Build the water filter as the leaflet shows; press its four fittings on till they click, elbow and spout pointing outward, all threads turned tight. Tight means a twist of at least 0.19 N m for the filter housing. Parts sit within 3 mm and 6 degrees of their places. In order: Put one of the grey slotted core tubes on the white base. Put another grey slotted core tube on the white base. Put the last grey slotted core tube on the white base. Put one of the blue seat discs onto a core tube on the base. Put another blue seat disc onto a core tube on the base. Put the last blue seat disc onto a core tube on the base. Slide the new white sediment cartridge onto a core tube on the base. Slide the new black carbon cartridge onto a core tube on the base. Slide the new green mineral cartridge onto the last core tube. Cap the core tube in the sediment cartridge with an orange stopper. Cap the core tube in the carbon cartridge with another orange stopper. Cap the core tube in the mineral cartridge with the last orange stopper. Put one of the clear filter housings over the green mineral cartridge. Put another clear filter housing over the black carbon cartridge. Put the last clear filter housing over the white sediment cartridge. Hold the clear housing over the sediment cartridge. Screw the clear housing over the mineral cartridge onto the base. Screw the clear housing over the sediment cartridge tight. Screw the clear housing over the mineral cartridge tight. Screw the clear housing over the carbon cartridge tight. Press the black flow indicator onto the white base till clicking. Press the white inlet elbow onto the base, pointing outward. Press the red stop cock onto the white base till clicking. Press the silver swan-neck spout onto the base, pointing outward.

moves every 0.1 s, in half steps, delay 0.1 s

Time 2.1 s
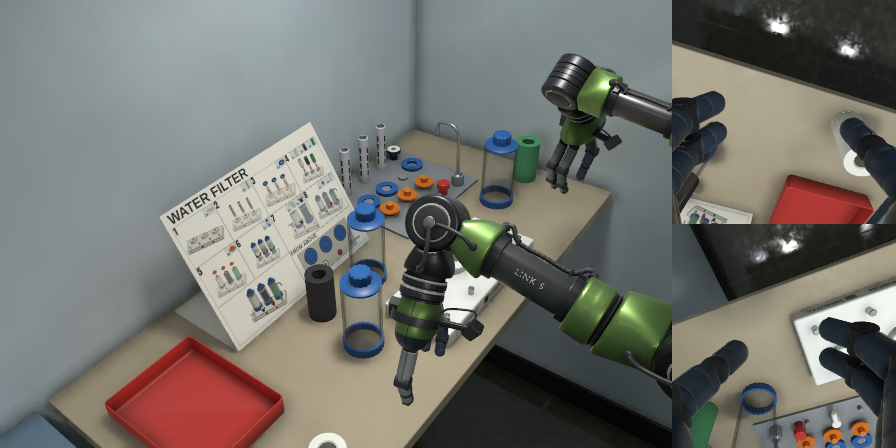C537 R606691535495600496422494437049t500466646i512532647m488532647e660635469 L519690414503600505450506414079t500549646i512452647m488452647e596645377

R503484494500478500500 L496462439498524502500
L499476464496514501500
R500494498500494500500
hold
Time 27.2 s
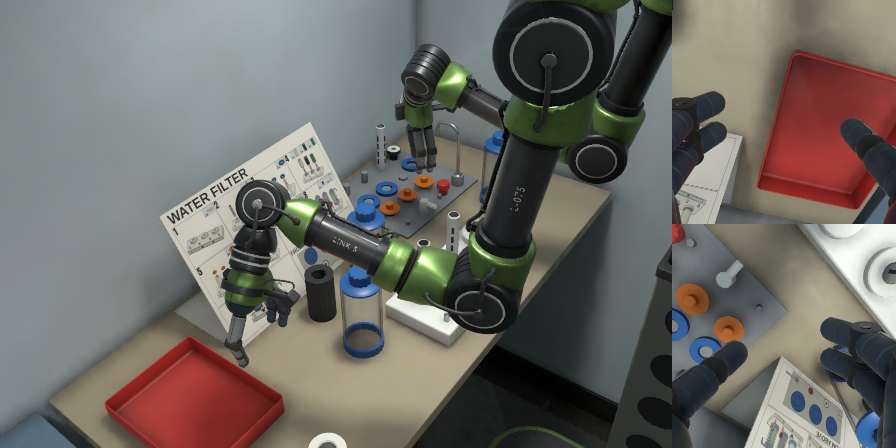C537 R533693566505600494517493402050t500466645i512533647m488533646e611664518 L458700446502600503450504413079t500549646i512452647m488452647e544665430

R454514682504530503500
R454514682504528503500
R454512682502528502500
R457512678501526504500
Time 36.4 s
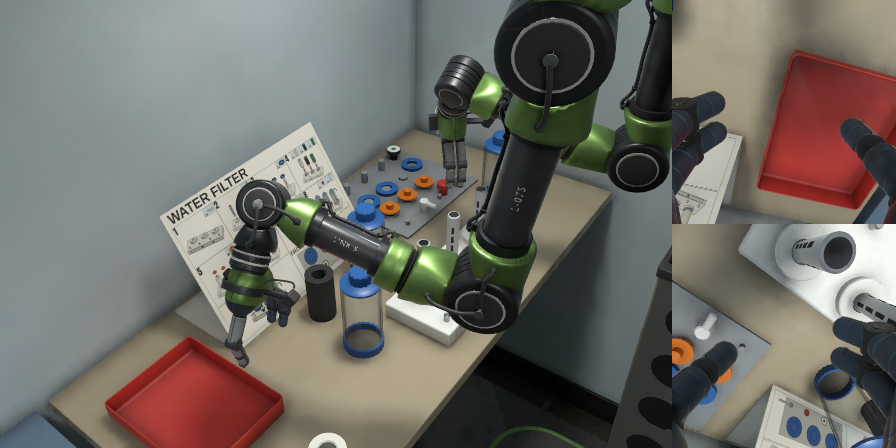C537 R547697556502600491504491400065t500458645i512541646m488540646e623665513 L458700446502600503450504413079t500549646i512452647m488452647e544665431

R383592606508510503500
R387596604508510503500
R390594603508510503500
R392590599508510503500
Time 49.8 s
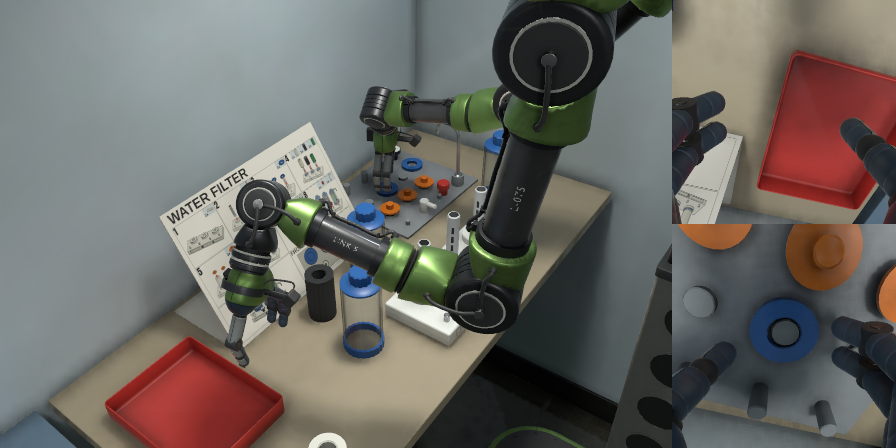C537 R518732605499600498475498403066t500458645i512540647m488541647e582649542 L458700446502600503450504413079t500549646i512452647m488452647e544665430

R502530498
hold
hold
hold
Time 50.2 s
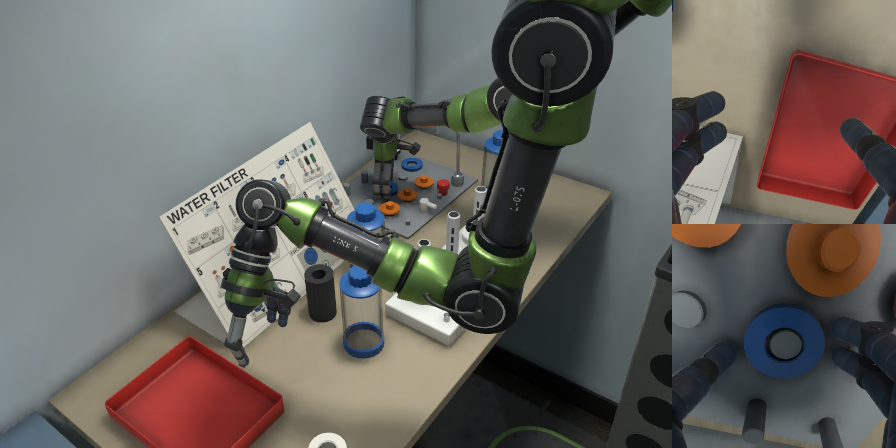C537 R518737605499600498475498403066t500458645i512540647m488541647e580647544 L458700446502600503450504413079t500549646i512452647m488452647e544665430

hold
hold
R502502498t500505501i500495500m500495500
R502504498
Rt500505500i500495500m500495500
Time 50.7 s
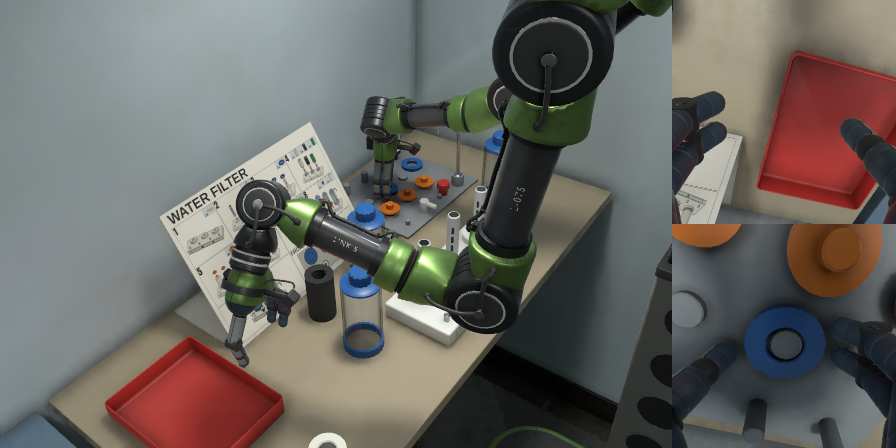C537 R518737605499600499475498403063t500459645i512538647m488539647e580647544 L458700446502600503450504413079t500549646i512452647m488452647e544665430

Rt500505500i500495500m500495500
Rt500505500i500495500m500495500
Rt500505500i500495500m500495500
Rt500505500i500500499m500494500
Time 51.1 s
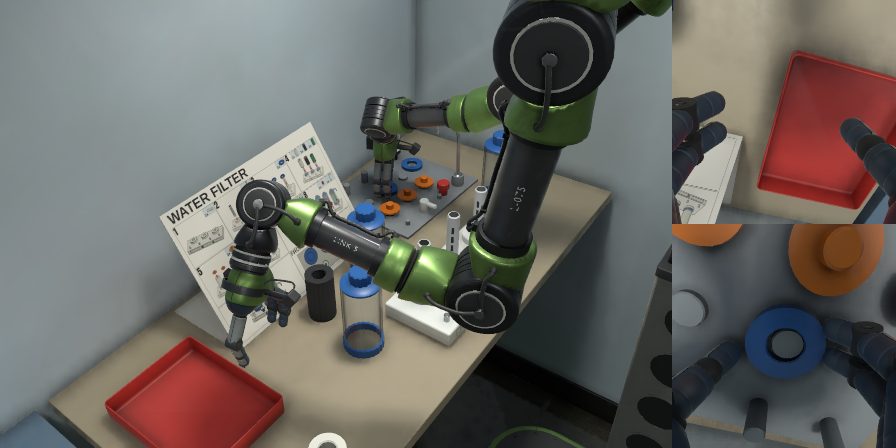C537 R518737606499600499475499403056t500461646i512534647m488534647e580647544 L458700446502600503450504413079t500549646i512452647m488452647e544665430

Rt500505500m500499500
Rt500505500i500501500
Rt500505500
Rt500505500
Rt500505500
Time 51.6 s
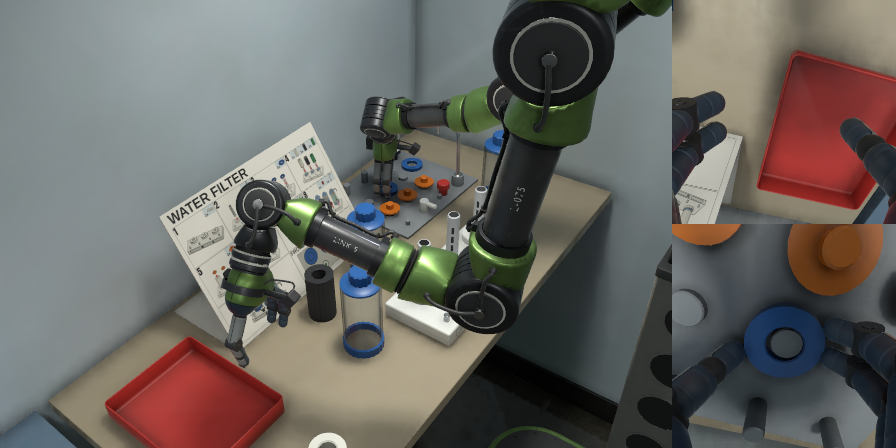C537 R518737606499600499475499403053t500464645i512535647m488533647e579647544 L458700446502600503450504413079t500549646i512452647m488452647e544665430

Rt500505500
Rt500505500
R504502497t500503499i500498499m500497499
R505490495t500506499i500495499m500494499
R505474495t500509498i500492499m500492498
R505446495i500493499
R506424487500498500500t500509498m500492498
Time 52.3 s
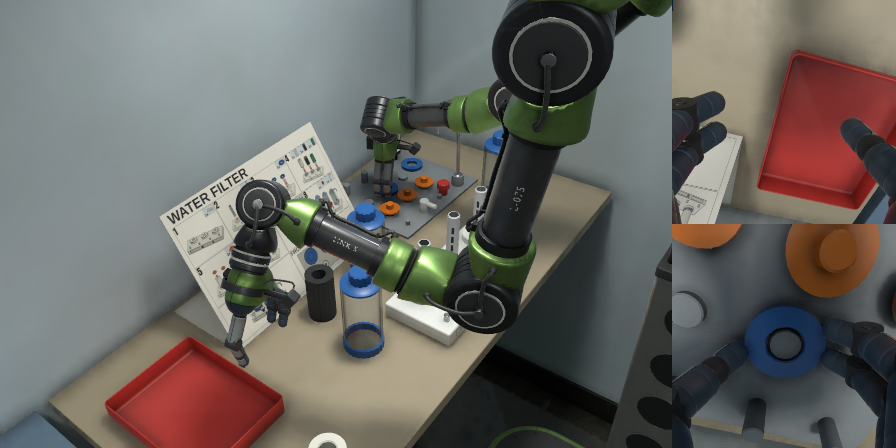C537 R518736605499600498475498403049t500467645i512534646m488532647e580648543 L458700446502600503450504413079t500549646i512452647m488452647e544665430

R516410456500490500500m500492499
R529408417500482500500
R542410380500474500500
R549414357500468500500
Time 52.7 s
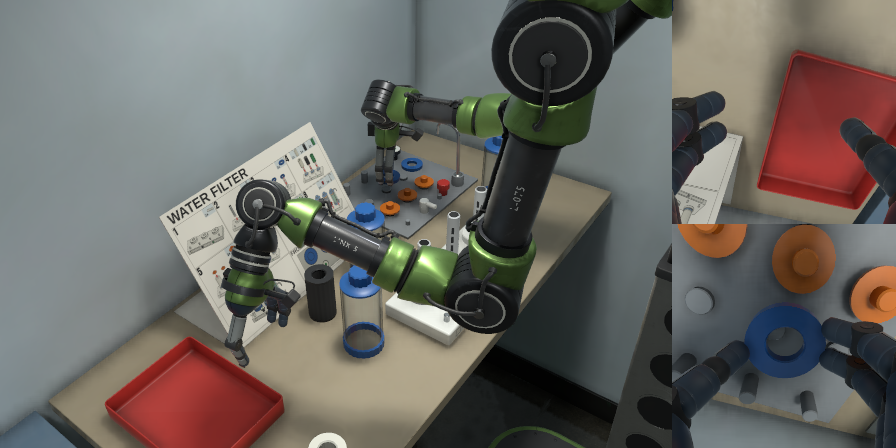C537 R520724600499600498478498402048t500467645i512534646m488532647e588654537 L458700446502600503450504413079t500549646i512452647m488452647e545665430

R555416344500464498500
R557418340500462498500
R558418338498462498500
R560418338498462500500
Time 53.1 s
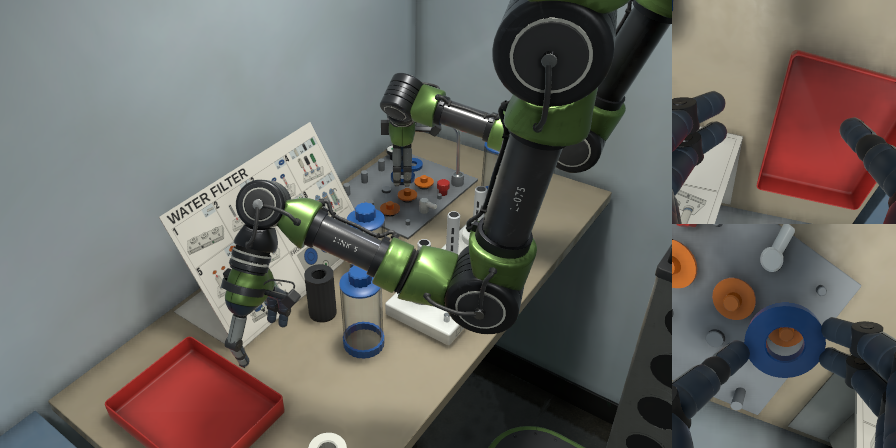C537 R527710578500600500496499400048t500467645i512534646m488532647e604662522 L458700446502600503450504413079t500549646i512452647m488452647e544665430

R560420338498462500500
R562422339498460500500
R561434341498460498500
R560448347496460497500
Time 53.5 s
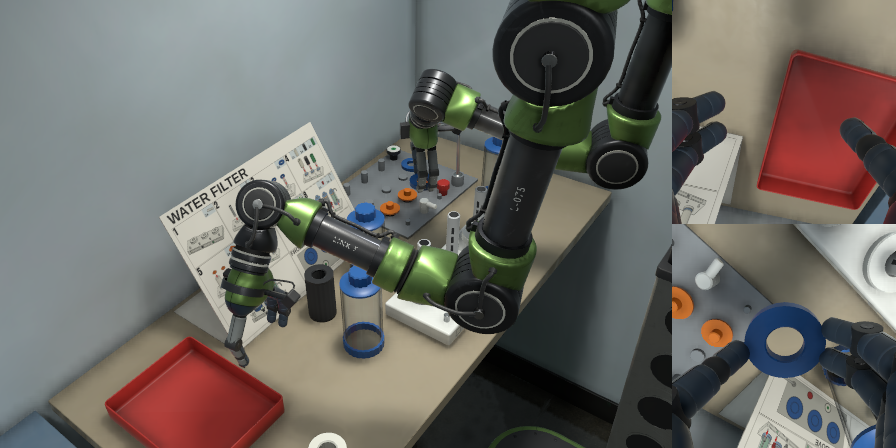C537 R536698553500600500516500401048t500467645i512534646m488532647e619665514 L458700446502600503450504413079t500549646i512452647m488452647e544665430

R554472364496464497500
R545494385498468500500
R533510416498476500500
R523516445500482500500
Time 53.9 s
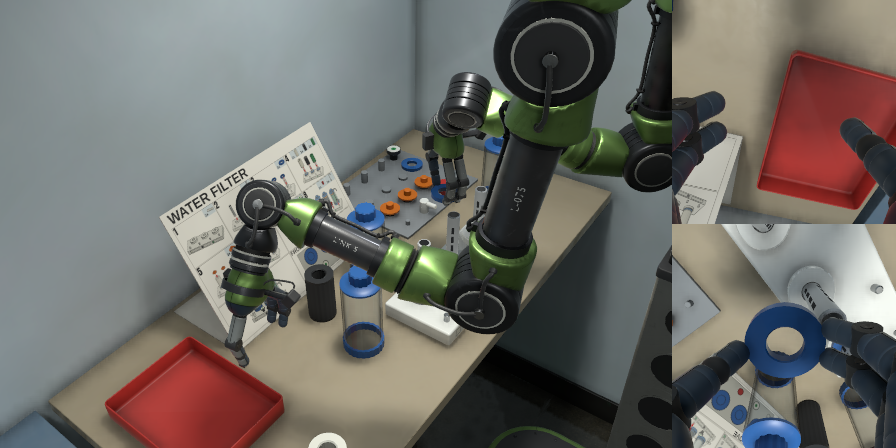C537 R544692531501600499536499407048t500467645i512534646m488532647e631665511 L458700446502600503450504413079t500549646i512452647m488452647e544665431

R514512470
R508508485
hold
hold
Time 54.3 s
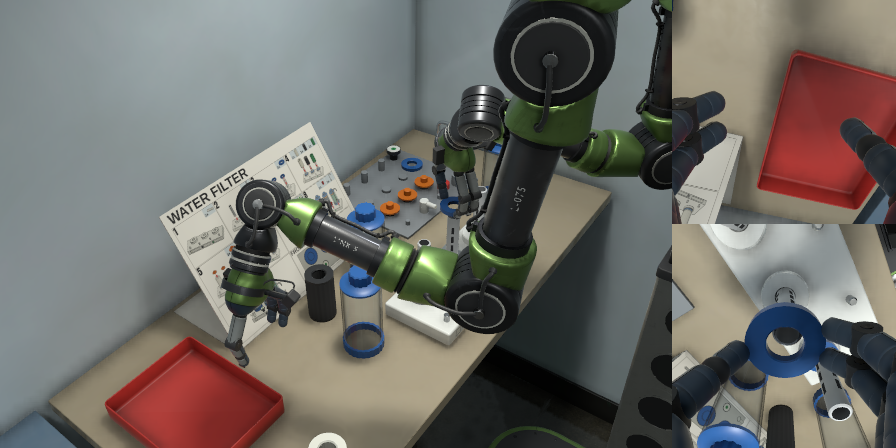C537 R547694524501600500543499410048t500467645i512534646m488532647e636665512 L458700446502600503450504413079t500549646i512452647m488452647e544665431

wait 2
R502508498
R502518498498500500500
R502526498
R502534498
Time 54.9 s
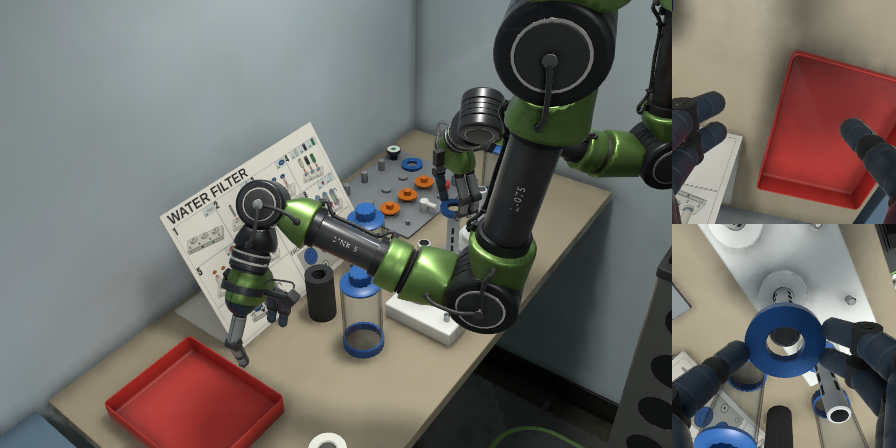C537 R547695523501600499543499410048t500467645i512534646m488532647e636665512 L458700446502600503450504413079t500549646i512452647m488452647e544665431

R502550500
R502570500
R504590501
R502600500
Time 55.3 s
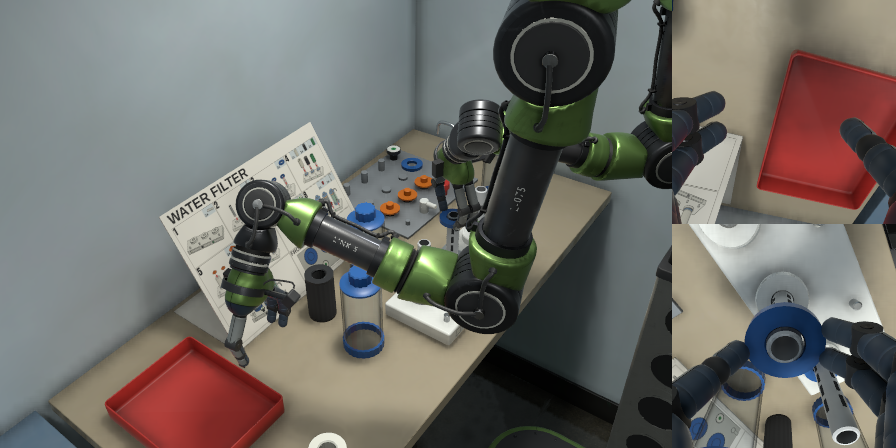C537 R547702523501600499543498410048t500467645i512534646m488532647e638665512 L458700446502600503450504413079t500549646i512452647m488452647e544665431

R502596500
R502584498
R502564498
R502544498
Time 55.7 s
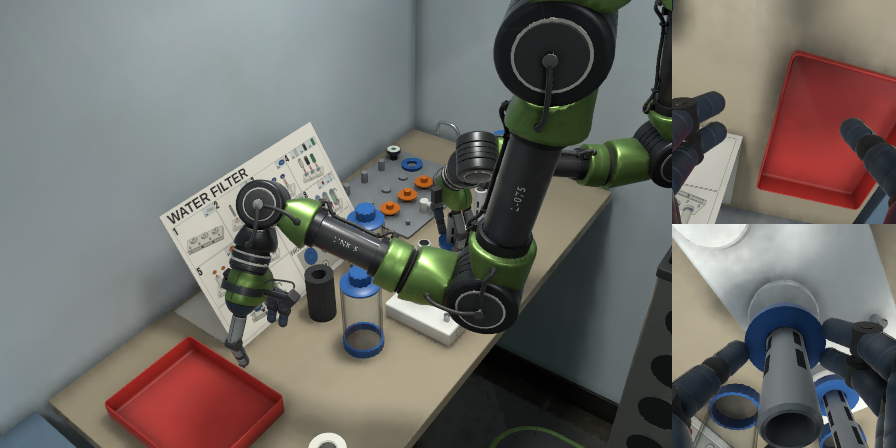C537 R547717524501600499543498410048t500467645i512534646m488532647e640664512 L458700446502600503450504413079t500549646i512452647m488452647e544665431

R502526500
hold
R504504501
hold
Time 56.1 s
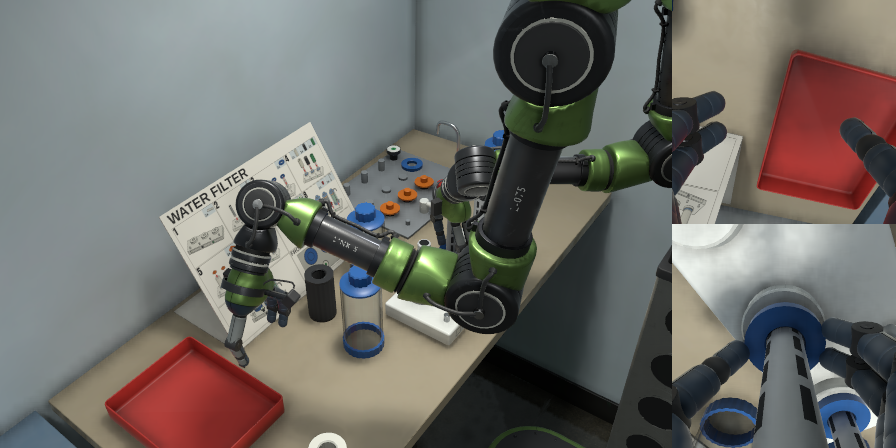C537 R547723523501600499543498410048t500467645i512534646m488532647e640664512 L458700446502600503450504413079t500549646i512452647m488452647e544665431

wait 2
Rt500504500i500497500m500496500
R502496498t500501500i500499500m500499500
R502494498t500498500i500501500m500501500
R502492500t500497500i500503500m500503500
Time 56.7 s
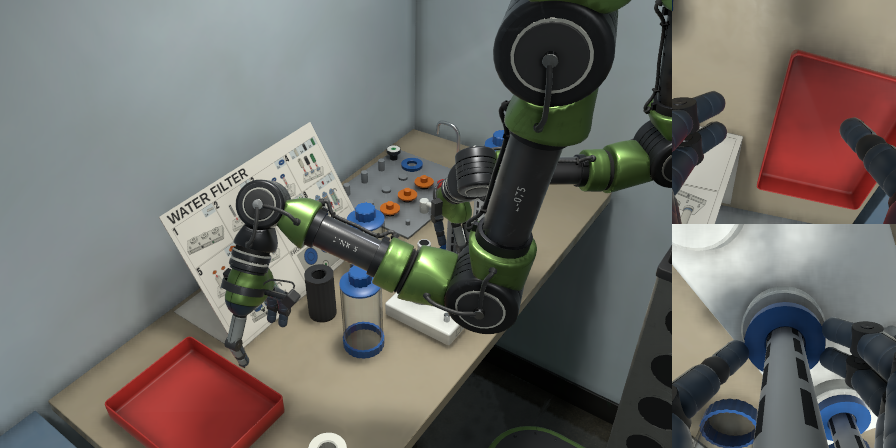C537 R547723523501600499543498410050t500466645i512534647m488532647e640664512 L458700446502600503450504413079t500549646i512452647m488452647e544665431

R502482500t500496500i500504500m500504500
R502472500t500494500i500507500m500508500
R506460501502498500500i500505500
R514452504504496501500t500496500i500503500m500504500
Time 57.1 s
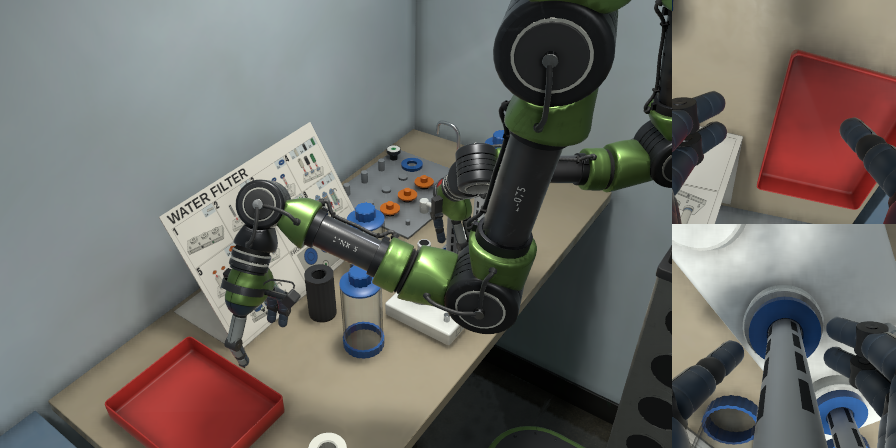C537 R547721523501600499543498410058t500462645i512538647m488537647e640664512 L458700446502600503450504413079t500549646i512452647m488452647e544665431

R533438510506492501500
R554422517508486503500
R573402530512482504500
R587386544516478504500
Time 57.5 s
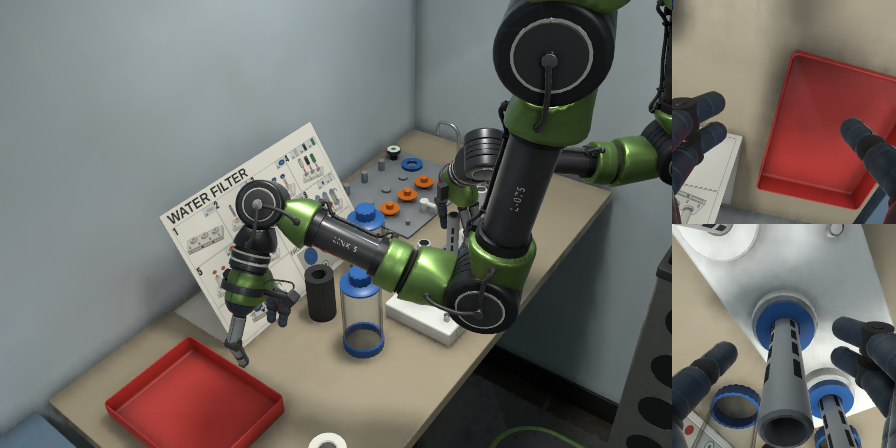C537 R550712525500600501546501411065t500458645i512541647m488540647e644664513 L458700446502600503450504413079t500549646i512452647m488452647e544665431

R587378560518478504500
R579382575516480502500
R553404590512486502500
R525432602508494499500
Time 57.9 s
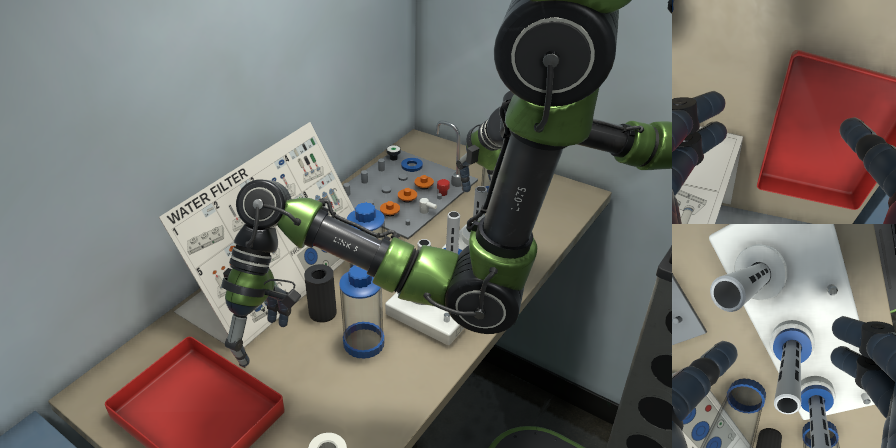C537 R563694533497600509556509418065t500458645i512541647m488540647e658660511 L458700446502600503450504413079t500549646i512452647m488452647e544665431

R487466617504504499500
R457496631501512496500
R433524642497518496500
R420542645495522495500
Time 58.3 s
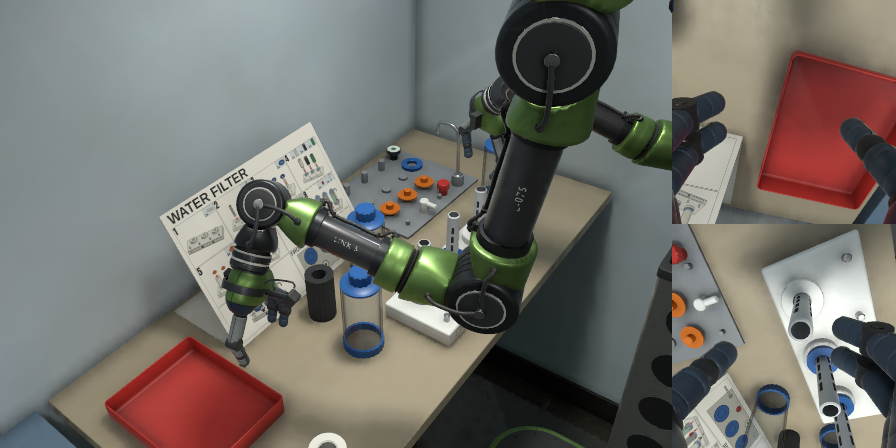C537 R564687550498599511556510418065t500458645i512541647m488540647e652661503 L458700446502600503450504413079t500549646i512452647m488452647e544665431

R415556644493524495500
R413562642491526495500
R417566642491524493500
R423568643491524493500
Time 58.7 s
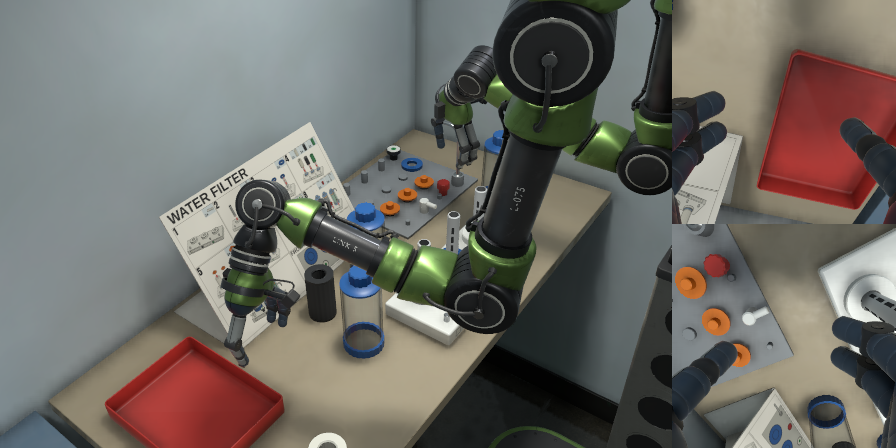C537 R551694572502600506546505412065t500458645i512541647m488540647e628665510 L458700446502600503450504413079t500549646i512452647m488452647e544665431

R432568646493522495500
R442570650493522495500
R456572654494520497500
R470574655496520499500
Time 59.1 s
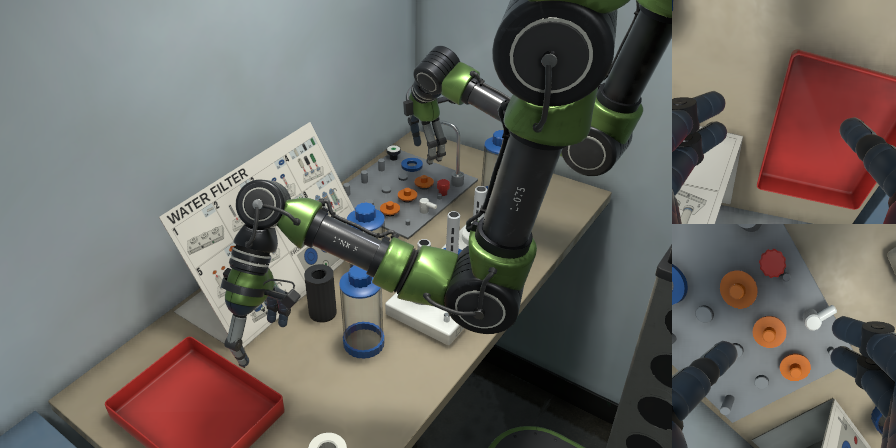C537 R540705595507600500535498406065t500458645i512541647m488540647e609663525 L458700446502600503450504413079t500549646i512452647m488452647e544665430

R483578647497520504500
R494578634499518508500
R502574611501516510500
R507566588503514510500
